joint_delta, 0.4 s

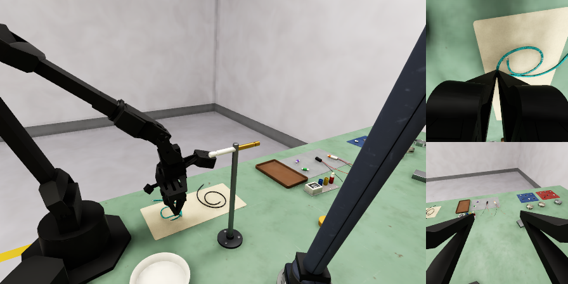R joints -68 -46 132 67 100 91, 266 -487 321, 78 48 -40, 52 -85 -1, 66. L joints 61 -19 147 2 43 -2, 166 274 42, 6 -14 -99, 88 47 -2, 1. Camera -309 131 439, 91 11 -39, 13 -99 2

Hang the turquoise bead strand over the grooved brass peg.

L450409412547655332499
